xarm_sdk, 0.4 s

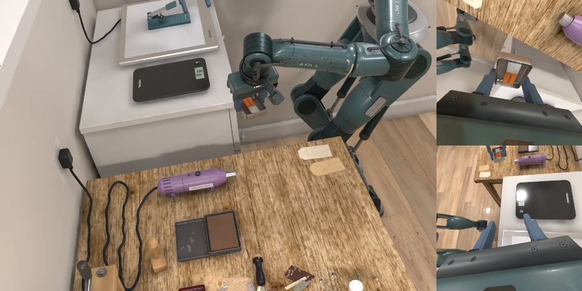R 538 70 1023, -14 64 -75, 98 22 1, 60. L 453 419 908, 9 -39 -92, 98 22 1, 54. Camera 558 1373 1628, -1 -75 -66, -98 12 -12
right.set_servo_cartesian([538.4, 69.8, 1022.6, 179.2, -41.1, 103.3])
right.set_gripper_position(461)
left.set_servo_cartesian([452.8, 419.0, 907.6, 179.6, 23.4, 102.7])
left.set_gripper_position(417)

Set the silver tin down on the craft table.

right.set_servo_cartesian([538.4, 69.8, 1022.1, 179.3, -41.1, 103.3])
left.set_servo_cartesian([425.2, 505.0, 848.2, 179.6, 23.2, 102.7])
left.set_gripper_position(340)
